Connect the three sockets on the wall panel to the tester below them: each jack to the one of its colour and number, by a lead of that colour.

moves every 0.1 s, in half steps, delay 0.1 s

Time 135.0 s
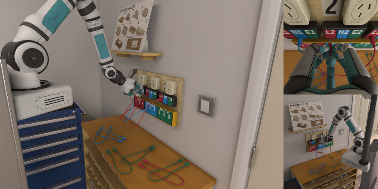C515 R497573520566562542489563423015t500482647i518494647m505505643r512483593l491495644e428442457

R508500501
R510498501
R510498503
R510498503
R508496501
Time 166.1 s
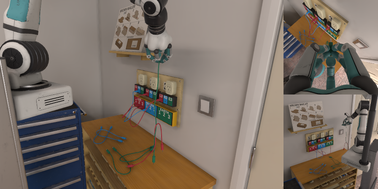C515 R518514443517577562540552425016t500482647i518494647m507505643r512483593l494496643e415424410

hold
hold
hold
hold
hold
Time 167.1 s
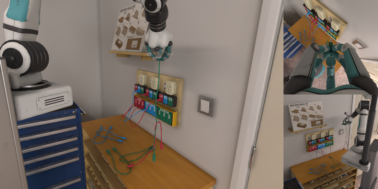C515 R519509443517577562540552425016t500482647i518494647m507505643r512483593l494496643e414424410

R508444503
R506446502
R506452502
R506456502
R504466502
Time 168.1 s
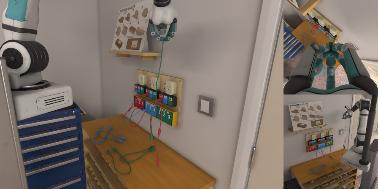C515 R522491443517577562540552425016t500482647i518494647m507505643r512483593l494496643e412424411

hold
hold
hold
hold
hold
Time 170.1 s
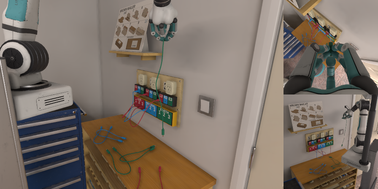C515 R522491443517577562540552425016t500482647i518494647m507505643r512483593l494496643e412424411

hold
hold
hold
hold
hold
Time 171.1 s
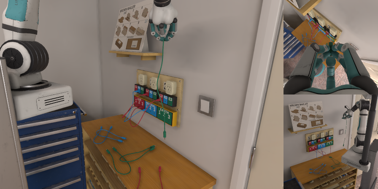C515 R522491443517577562540552425016t500482647i518494647m507505643r512483593l494496643e412424411

hold
hold
hold
hold
hold
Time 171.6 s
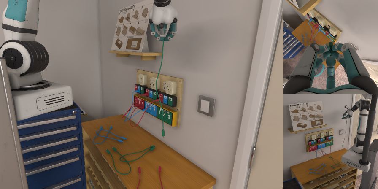C515 R522491443517577562540552425016t500482647i518494647m507505643r512483593l494496643e412424411

hold
hold
hold
hold
hold
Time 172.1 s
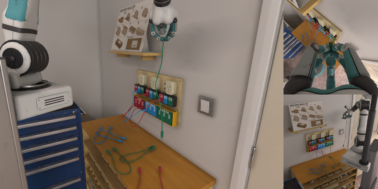C515 R522491443517577562540552425016t500482647i518494647m507505643r512483593l494496643e412424411

hold
hold
hold
hold
hold
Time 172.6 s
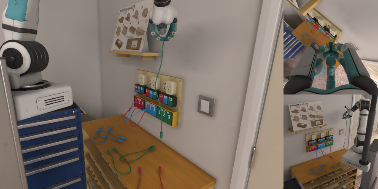C515 R522491443517577562540552425016t500482647i518494647m507505643r512483593l494496643e412424411

hold
hold
hold
hold
hold
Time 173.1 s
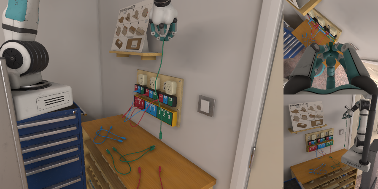C515 R522491443517577562540552425016t500482647i518494647m507505643r512483593l494496643e412424411

hold
hold
hold
hold
hold
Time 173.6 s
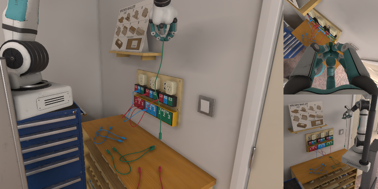C515 R522491443517577562540552425016t500482647i518494647m507505643r512483593l494496643e412424411

hold
hold
hold
hold
hold
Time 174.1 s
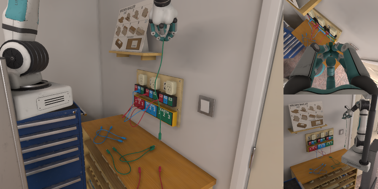C515 R522491443517577562540552425016t500482647i518494647m507505643r512483593l494496643e412424411

hold
hold
hold
hold
hold
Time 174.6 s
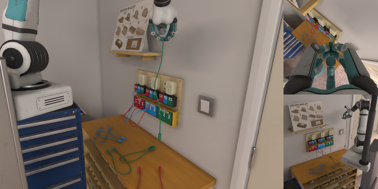C515 R522491443517577562540552425016t500482647i518494647m507505643r512483593l494496643e412424411

R502506500500498500500
R508512499
R512520499500496500500
R516526501502494502500
R524540500502490502500
R534554500502488502500
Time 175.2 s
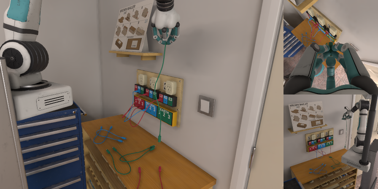C515 R524496444514576563542553426016t500482647i518494647m507505643r512483593l494496643e417425410

R544568501502486502500
R548578503504484500500
R544586505504486498500
R533590508506490498500
R513592517508500498500
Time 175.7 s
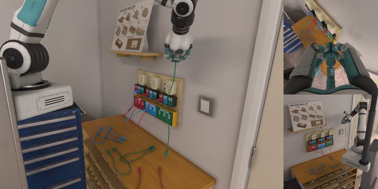C515 R536515445505575566551555434016t500482647i518494647m507505643r512483593l494496643e438433409

R494590526508508498500
R470576532504516500500
R452564535502522500500
R438558540498528500500
R431556544496530502500
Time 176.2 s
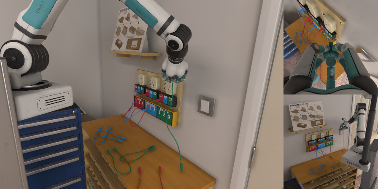C515 R534538452511571570546559433016t500482647i518494647m507505643r512483593l494496643e443436410

R427558547492530504500
R429562547492528506500
R435568546495530508500
R444574542497534512500
R458574537503536518500
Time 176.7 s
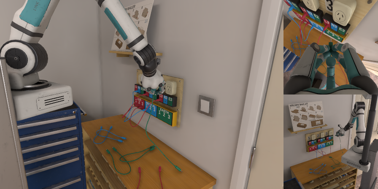C515 R515556465526575560522556420016t500482647i518494647m507505643r512483593l494496643e434431417

R470572532507538520500
R482570527509540519500
R489566523509540519500
R498562524509534515500
R504556528507528510500
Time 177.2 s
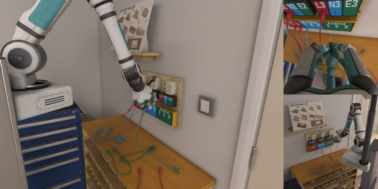C515 R508577473533578553481561423016t500482647i518494647m507505643r512483593l494496643e443437426

R508544528504520506500
R512532525504512502500
R514522525
R514520525504500498500
R514526531504500496500
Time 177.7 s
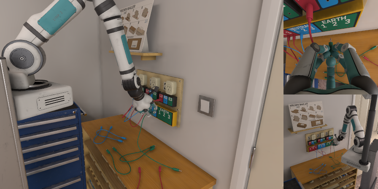C515 R511589482537577551466563430016t500482647i518494647m507505643r512483593l494496643e452447435

R514532535504500494500
R510534533
R504530528502500496500
R499520518
R499510508502500498500
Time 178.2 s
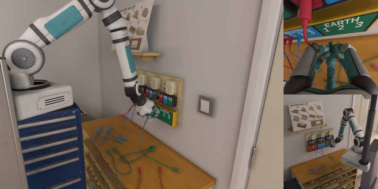C515 R514597490540575553469565431016t500482647i518494647m507505643r512483593l494496643e457455441

R500506504
R498506504
R498502504500500498500
hold
hold
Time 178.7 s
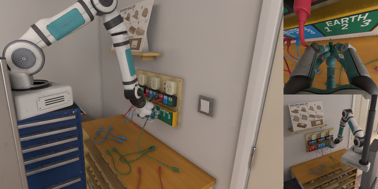C515 R514600492541574554470566432016t500482647i518494647m507505643r512483593l494496643e458457443

hold
hold
hold
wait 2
R502496498
R506494500502502500500
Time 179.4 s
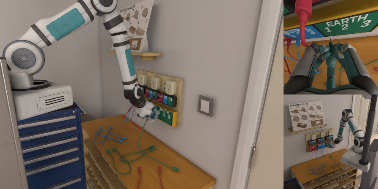C515 R514600492541574554470566432016t500482647i518494647m507505643r512483593l494496643e458457443

R508496501
R506498502
R508498503500500498500
R508498505
R508498505
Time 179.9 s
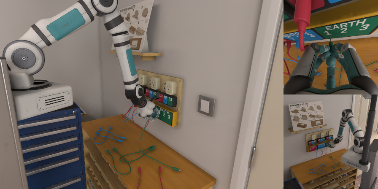C515 R517599493542573554470567432016t500482647i518494647m507505643r512483593l494496643e459458444

R506498504
R506498504
R506496504
hold
hold
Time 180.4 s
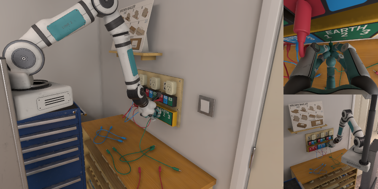C515 R518599494542573554470567432016t500482647i518494647m506506643r512483593l493496643e459458444

hold
R508496503
R514494507
R519492509
R521492511
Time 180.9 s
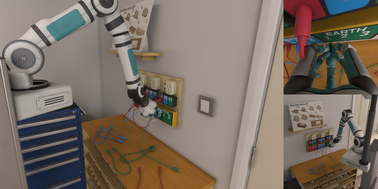C515 R519599495542573554470567432016t500482647i518494647m506507643r512483593l492497643e459458444

R523490511
R527488512
R531488514
R533490518
R531494518
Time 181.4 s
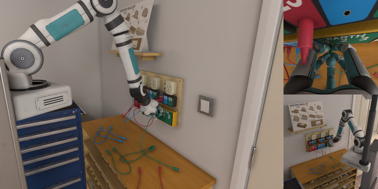C515 R521598496542574553470566431017t500482647i518494647m502512644r512483593l488502644e459459444

R525498514
R512500507
R502500502
R496500498
R494498494
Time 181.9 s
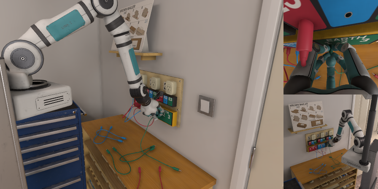C515 R522598496543573553470567432016t500482647i518494647m503510644r512483593l489500644e459459444

hold
R498496496m490488490l516507489
hold
Rl515507489
hold
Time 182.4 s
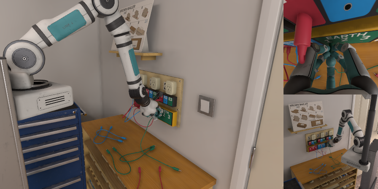C515 R521599496542573554470567432015t500482647i518494647m505507644r512483593l492498644e459459444

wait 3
Rm501502498l498500498
Rm505508500l491497500
hold
Rm507509502l490496502
Rm502502502l497499502
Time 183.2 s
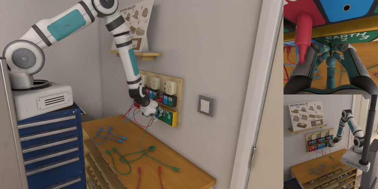C515 R521598496543573554470567432020t500482647i518494647m509513643r512483593l485495643e459459444

Rm500499503l501500503
hold
hold
hold
R496494494m499499500
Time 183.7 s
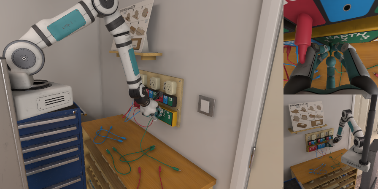C515 R521598496543573554470567432021t500482647i518494647m510514646r512483593l484495646e459459444

R493488486
R491480477
R488472465
R487470453
R489470447
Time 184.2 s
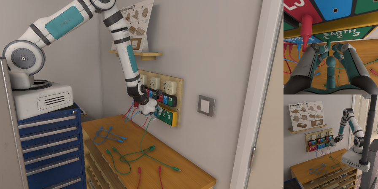C515 R519594490542573554470567432020t500482647i518494647m509513646r512483593l484495646e458455441

R493476448
R495484454500500502500
R495488452498504504500
R494490440497510510500
R489502421493520520500
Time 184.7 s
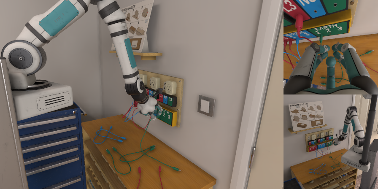C515 R517589476542574552467566433020t500482647i518494647m509513646r512483593l484495646e455449432

R484518411488532529500
R487526421484538531500
R492530438480538529500
R499526458481532521500
R502520474483526513500
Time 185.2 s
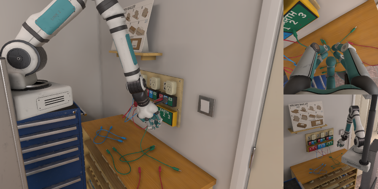C515 R515596454533590528431543442020t500482647i518494647m509513646r512483593l484495646e454446427

R503518480483526511500
R507520480480528507500
R511524479476532503500
R509524483478532499500
R511518489480528493500
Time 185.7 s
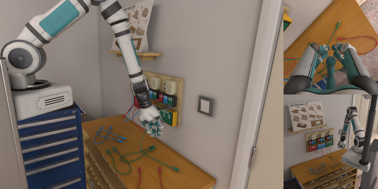C515 R517602449531595504416530455020t500482647i518494647m509513646r512483593l484495646e456450432

R511518489481526491500
R511522489481528485500
R515524487481530479500
R515526487482530473500
R513530489484528471500
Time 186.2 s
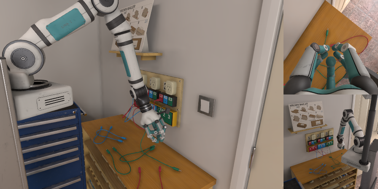C515 R522608445542588477410535473020t500482647i518494647m509513646r512483593l484495646e460458441

R511538491488524471500
R509544491492518472500
R508548494495510480500
R504546498497506488500
R504540500
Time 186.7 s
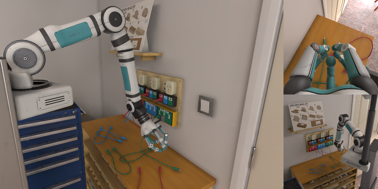C515 R525620443555574462417553484020t500482647i518494647m509513646r512483593l484495646e465474451

R504538502
R508542503
R514546507
R521540513
R523530515
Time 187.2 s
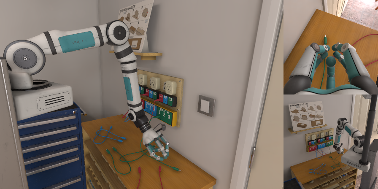C515 R529632444555574461417554485020t500482647i518494647m509513646r512483593l484495646e469487454

R519518513502500498500
R512508507
R508504503
R506502504
R502500502
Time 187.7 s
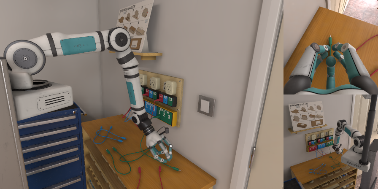C515 R533636447556573462418555486020t500482647i518494647m509513646r512483593l484495646e471493455

hold
hold
R507502492
R517506485
R527512480
R529518478
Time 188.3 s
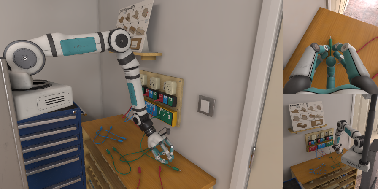C515 R535637446556573462418555485020t500482647i518494647m509513646r512483593l484495646e472495454

R521524485500498500500
R509526491
R500522498
R496518500500500500500
hold
